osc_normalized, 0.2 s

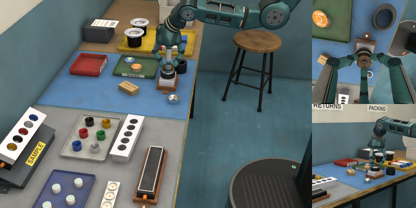R 556 -75 84, 0 0 -100, -87 49 0, 37, tips 0 -26 153, 24 14 153, -23 14 153. Base. Camera 574 1070 736, 2 -81 -59, -100 -2 0

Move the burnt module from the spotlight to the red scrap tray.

[0.000, 0.000, 0.000, 0.000, 0.000, 0.000, 0.71, 0.000, 0.038, -0.016, -0.020, -0.017, -0.017, 0.024, -0.015, -0.016, 0.000, 0.000, 0.000]
